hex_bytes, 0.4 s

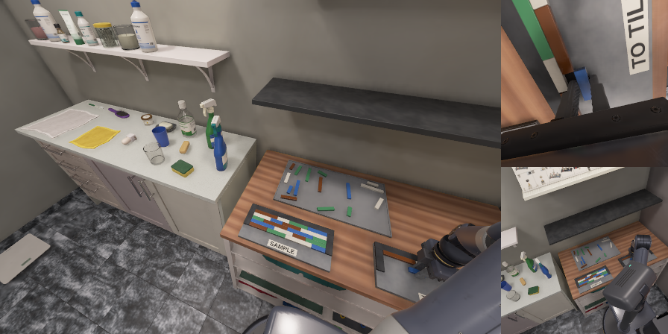R 567 688 218, 0 100 0, -39 0 -92, 19. Base. Camera 1535, 0 68 73, 100 0 0

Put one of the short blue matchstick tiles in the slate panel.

80A8057D78197F57FFBA8800800800
